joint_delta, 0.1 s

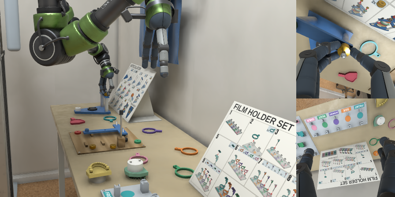R joints 38 -4 135 -35 -105 -137, 301 -470 392, 0 1 -100, 14 99 1, 126, tips 0 -75 146, 12 74 147, -12 74 147. L joints 51 24 51 33 -95 58, 425 555 119, -1 3 -100, 37 -93 -3, 17, tips 0 16 145, 12 -18 146, -12 -18 146. Torso joints 831. Base. Camera 17 -1170 481, 35 91 -22, 94 -35 3

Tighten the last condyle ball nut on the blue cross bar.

R499500500499499500500t500500500i500500500m500500500 L473572379360408218485t500493498i500510497m500507498 B500500500
